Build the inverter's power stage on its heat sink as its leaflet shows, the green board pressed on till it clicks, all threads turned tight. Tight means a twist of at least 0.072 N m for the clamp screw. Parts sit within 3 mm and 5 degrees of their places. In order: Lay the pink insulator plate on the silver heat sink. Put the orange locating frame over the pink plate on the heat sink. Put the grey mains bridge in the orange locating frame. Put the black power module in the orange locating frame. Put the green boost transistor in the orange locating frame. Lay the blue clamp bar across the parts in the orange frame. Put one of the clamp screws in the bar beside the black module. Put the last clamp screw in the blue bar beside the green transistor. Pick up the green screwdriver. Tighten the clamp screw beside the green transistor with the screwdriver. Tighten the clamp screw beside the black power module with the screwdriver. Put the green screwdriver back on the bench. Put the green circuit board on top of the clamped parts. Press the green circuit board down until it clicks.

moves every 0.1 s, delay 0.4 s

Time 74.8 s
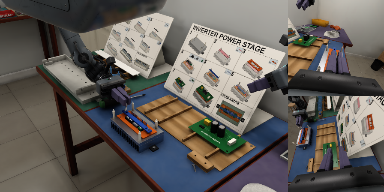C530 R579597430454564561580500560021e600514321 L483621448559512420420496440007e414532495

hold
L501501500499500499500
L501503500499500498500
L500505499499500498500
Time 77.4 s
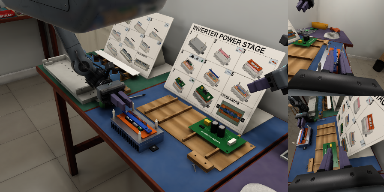C530 R579597430454564561580500560021e600514321 L483625448559508420420499441017e415538491

L537511458526508509500
L538512458526509509500
L537513459525509510500
L537512460525510510500
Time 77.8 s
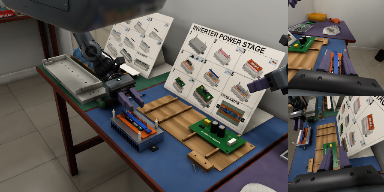C530 R578597430454564561580500560021e600514321 L494620436554531421416506445031e421527499

L537511460525511510500
L538510460525511511500
L538511461524511511500
L535511463521511511500e573505440
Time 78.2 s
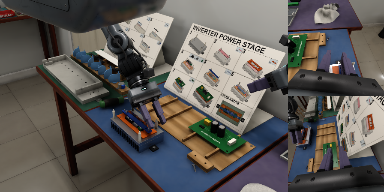C530 R578597430454564561580500560021e600514321 L510626418536566434408512462031e443524501

L529512467518510510500e559506435
L520515476514508508500e541506444
L513517486509505505500e520511460
L505515494e503514480
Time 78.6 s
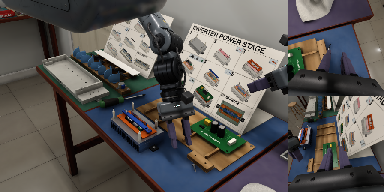C530 R579597430454564561580500560021e600514321 L524630402517588455402509480031e480524485

L500511499e496511493
L499506501e497506498
L500502500e499502500
hold
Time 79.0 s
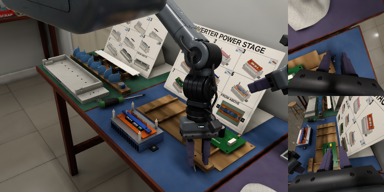C530 R579597429454564561580500560021e600514321 L535637391502596474400500493031e498528461

hold
L500500500500500500484
L500500500
hold
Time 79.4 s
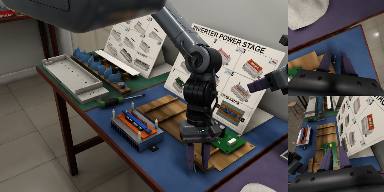C530 R579597430454564561580500560021e599514321 L535639391502597474400500493031e497531459

hold
L500501500
L500506500
L499511500
L500514500e494512495
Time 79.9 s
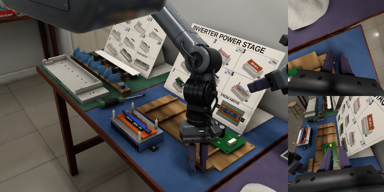C530 R579597430454564561580500560021e600514321 L534639391502597474400500493020e497531459

L500514500e491516495
L499511500e493512496
L500506500
hold
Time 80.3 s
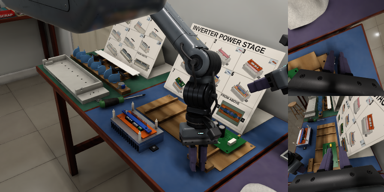C530 R579597430454564561580500560021e600514321 L534642391502597474400500493015e497532458

hold
L501501501
L501500501500499500485
L501499501
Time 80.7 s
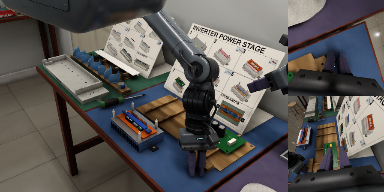C530 R578597430454564561580500560021e600514321 L534646391501596474400500493015e494537457

hold
hold
hold
hold
L500500500
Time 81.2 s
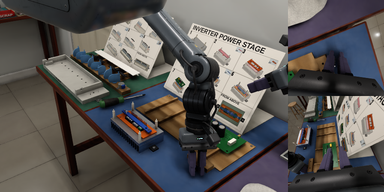C530 R579597430454564561580500560021e600514321 L534646391502597474400500492015e494537457

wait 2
L499496500500497500500
L498493500501493500500
L496492501502483500500
L495492501502472500500
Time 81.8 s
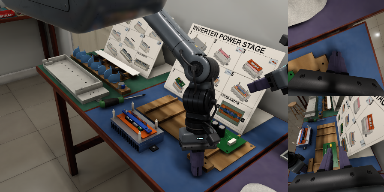C530 R579597430454564561580500560021e600514321 L534646391502597474400500492002e494537457

L492495502501463500500
L490499502500457500500
L491501502499459499500
L493503502499466499500
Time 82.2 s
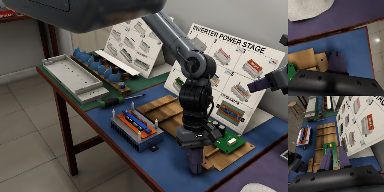C530 R579597430454564561580500560021e600514321 L533643391507597477404500473002e492537460

L495506502499477499500
L497508501500488499500
L499507500500495499500
L500505499
